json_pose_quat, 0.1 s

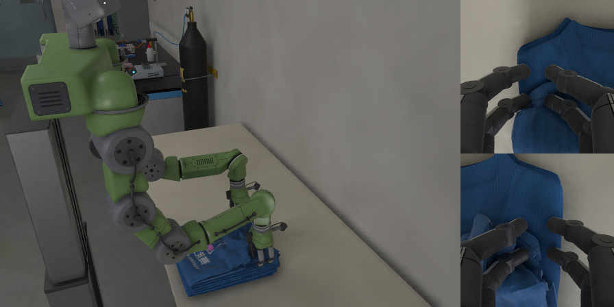R 481 -99 75, 7 12 -99, 0 -99 -12, 19, tips 18 -17 147, 18 18 147, -18 18 147, -18 -17 147. L 500 130 74, 7 -9 -99, 0 -100 9, 15, tips 18 15 146, 18 -15 146, -18 -16 146, -18 17 146. Base. Camera 50 -985 982, 30 84 -46, 94 -34 0
{"right": {"position": [0.481, -0.099, 0.075], "rotation": [0.060, -0.998, 0.002, -0.034], "gripper": 0.019, "thumb": [0.018, -0.017, 0.147], "index": [0.018, 0.018, 0.147], "middle": [-0.018, 0.018, 0.147], "ring": [-0.018, -0.017, 0.147]}, "left": {"position": [0.500, 0.130, 0.074], "rotation": [0.046, 0.998, 0.001, 0.034], "gripper": 0.015, "thumb": [0.018, 0.015, 0.146], "index": [0.018, -0.015, 0.146], "middle": [-0.018, -0.016, 0.146], "ring": [-0.018, 0.017, 0.146]}, "base": [0.000, 0.000, 0.000]}

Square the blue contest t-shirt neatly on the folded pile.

{"right": {"position": [0.480, -0.098, 0.072], "rotation": [0.065, -0.997, 0.002, -0.035], "gripper": 0.000, "thumb": [0.018, 0.000, 0.140], "index": [0.018, -0.006, 0.136], "middle": [-0.018, -0.006, 0.136], "ring": [-0.018, 0.006, 0.136]}, "left": {"position": [0.500, 0.130, 0.072], "rotation": [0.050, 0.998, 0.001, 0.033], "gripper": 0.013, "thumb": [0.018, 0.014, 0.146], "index": [0.018, -0.014, 0.146], "middle": [-0.018, -0.014, 0.146], "ring": [-0.018, 0.014, 0.146]}}
